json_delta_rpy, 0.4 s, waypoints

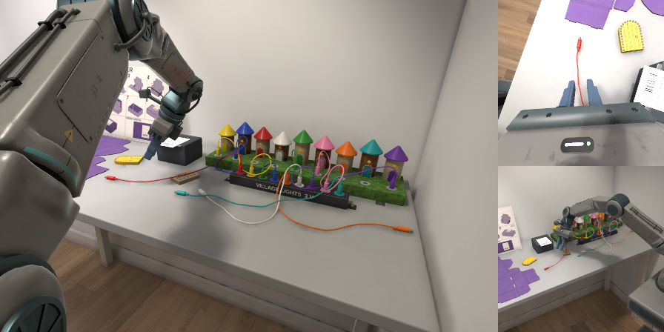R 683 238 940, -10 50 -86, 98 20 0, 22. Base. Camera -2 -196 1228, 90 19 -38, 22 -98 3

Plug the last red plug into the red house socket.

{"arm": {"position": {"x": -26.3, "y": 89.6, "z": -50.2}, "rotation": {"roll": 19.1, "pitch": 3.8, "yaw": -11.7}}}
